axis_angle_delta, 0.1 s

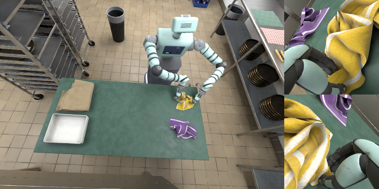R 512 56 14, 3 -1 -100, 92 -39 4, 18, tips 12 22 105, 18 53 106, 3 52 105. L 547 225 13, 1 0 -100, -84 55 -1, 27, tips 12 -17 105, 17 -56 105, 4 -57 105. Base. Camera 1022 -376 1147, -43 7 -90, 2 100 7

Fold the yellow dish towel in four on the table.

right position: 0.4 -0.2 -0.3; rotation: -0.42 -0.91 0.00 1.8; gripper: 0.8; thumb: 0.0 0.6 0.0; index: 0.0 -0.6 0.0; middle: 0.0 -0.5 0.0
left position: 0.4 -0.2 -0.2; rotation: -0.66 -0.75 -0.01 0.9; gripper: 1.9; thumb: 0.1 -0.5 0.0; index: 0.0 0.5 0.0; middle: 0.0 0.4 0.0
base: 0.0 0.0 0.0
